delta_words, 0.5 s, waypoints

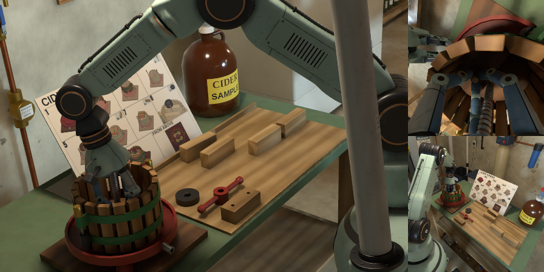R -221 739 1138, 25 96 -8, -73 25 63, 12, tips 0 -15 146, 11 6 145, -12 6 145. Base. Camera 865, -4 46 89, 100 8 0

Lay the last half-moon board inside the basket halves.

R down 1 open 13t500494500i507505501m493504501 B500500500
